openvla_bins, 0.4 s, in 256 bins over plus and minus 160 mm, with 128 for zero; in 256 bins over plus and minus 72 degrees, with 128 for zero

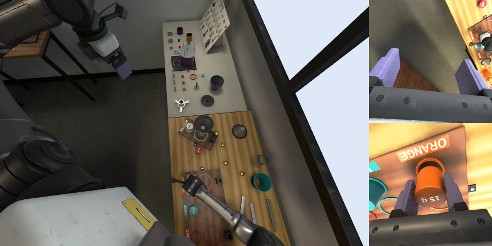R 36 351 820, 0 37 93, 3 -93 37, 43. L -216 -180 435, 0 36 93, 77 60 -23, 94. Base. Head 40 69. Camera 962, 0 -36 -93

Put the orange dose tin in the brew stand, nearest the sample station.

128 131 136 128 129 128 91 128 128 128 128 128 128 255 128 128 128 128 128
